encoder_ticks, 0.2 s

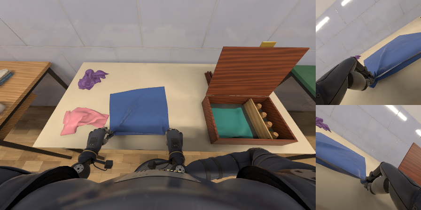R joints 21 33 -100 127 -52 -97 97, 314 -55 30, 50 7 -86, 87 -5 50, 0, tips 15 43 124, 22 50 126, 6 47 125, -12 47 122, -28 49 109. L joints -29 70 -43 133 -62 -57 115, 318 260 31, 49 -9 -86, -87 -3 -49, 0, tips 17 -38 125, 22 -50 126, 5 -48 126, -13 -48 121, -28 -49 109. Torso joints 726. Base. Head 0 57. Camera 120 0 623, 54 0 -84, 0 -100 0
2285,2418,914,3494,1460,939,3146,0,15,43,124,22,50,126,6,47,125,-12,47,122,-28,49,109,1715,2842,1555,3562,1343,1399,3354,0,17,-38,125,22,-50,126,5,-48,126,-13,-48,121,-28,-49,109,726,0,0,2048,2047,2699

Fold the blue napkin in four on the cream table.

2285,2418,914,3494,1460,939,3146,0,18,71,110,19,32,118,5,39,121,-12,48,122,-27,50,109,1716,2842,1555,3561,1344,1399,3354,0,16,-42,123,21,-55,126,4,-54,125,-13,-55,121,-28,-57,109,726,0,0,2048,2048,2699
